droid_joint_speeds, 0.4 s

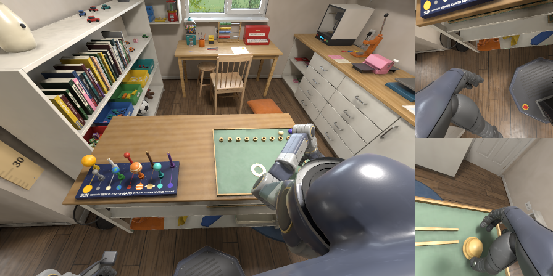R joints 44 35 24 61 -50 -88 80, 239 -661 65, 1 1 -100, -83 -56 -1, 59, tips 15 10 124, 24 84 126, 6 84 125, -10 40 66, -21 39 59. L joints 10 -25 0 140 0 -110 0, 187 213 136, -52 -9 -85, -84 -14 53, 96, tips 15 12 123, 21 -106 124, 4 -106 125, -13 -107 122, -28 -104 102. Torso joints 649. Base. Head -26 48. Camera 102 -37 728, 60 -30 -74, -45 -90 0

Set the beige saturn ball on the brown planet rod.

[-0.03, -0.04, 0.00, 0.01, -0.01, 0.01, 0.04, 0.38, 0.000, 0.000, 0.000, 0.000, 0.000, 0.000, 0.000, 0.000, 0.000, 0.000, 0.000, 0.000, 0.000, 0.000, 0.000, 0.00, 0.00, 0.00, 0.00, 0.00, 0.00, 0.00, 0.00, 0.000, 0.000, 0.000, 0.000, 0.000, 0.000, 0.000, 0.000, 0.000, 0.000, 0.000, 0.000, 0.000, 0.000, 0.000, 0.000, 0.000, 0.000, 0.000, 0.00, 0.00]
